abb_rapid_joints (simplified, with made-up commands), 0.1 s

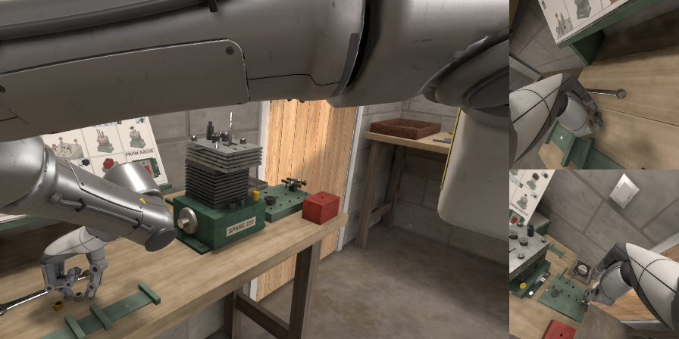R joints 93 81 -87 134 62 -68 82, 592 -247 353, 0 0 -100, 100 -1 0, 12, tips 15 30 134, 16 70 136, 7 47 79, -11 44 71. L joints 59 61 -98 110 29 -76 130, 606 340 16, 0 0 -100, -71 -70 0, 11, tips 15 -31 134, 16 -70 136, 7 -47 80, -11 -44 71. Torso joints 690. Base. Camera 42 512 422, 64 -71 -29, -73 -68 6
T_ROB_R: MoveAbsJ [92.9,81.4,-87.2,134.3,62.5,-67.6,82.3], v10, fine, tool0;
T_ROB_R: g_MoveTo 12.0;
T_ROB_R: Set_thumb [15.2,30.5,134.5];
T_ROB_R: Set_index [16.3,70.5,136.0];
T_ROB_R: Set_middle [7.1,46.8,79.5];
T_ROB_R: Set_ring [-10.8,43.6,71.2];
T_ROB_L: MoveAbsJ [59.3,61.1,-98.0,110.1,29.2,-76.1,130.0], v10, fine, tool0;
T_ROB_L: g_MoveTo 10.7;
T_ROB_L: Set_thumb [15.4,-31.4,133.8];
T_ROB_L: Set_index [16.3,-69.7,135.7];
T_ROB_L: Set_middle [6.7,-47.0,80.0];
T_ROB_L: Set_ring [-10.7,-43.8,70.9];
Set_torso [689.8];
Set_base [0.0,0.0,0.0];

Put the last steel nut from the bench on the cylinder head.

T_ROB_R: MoveAbsJ [92.9,81.4,-87.2,134.2,62.5,-67.6,82.3], v10, fine, tool0;
T_ROB_R: g_MoveTo 11.5;
T_ROB_R: Set_thumb [15.5,30.4,134.5];
T_ROB_R: Set_index [16.1,70.2,136.0];
T_ROB_R: Set_middle [7.0,46.9,79.7];
T_ROB_R: Set_ring [-10.8,43.2,70.7];
T_ROB_L: MoveAbsJ [59.2,61.3,-98.0,110.1,29.1,-75.5,129.8], v20, fine, tool0;
T_ROB_L: g_MoveTo 9.7;
T_ROB_L: Set_thumb [15.3,-31.4,133.8];
T_ROB_L: Set_index [16.2,-67.5,135.7];
T_ROB_L: Set_middle [6.5,-47.0,79.7];
T_ROB_L: Set_ring [-11.0,-43.9,70.7];
Set_base [-0.1,0.1,0.0];
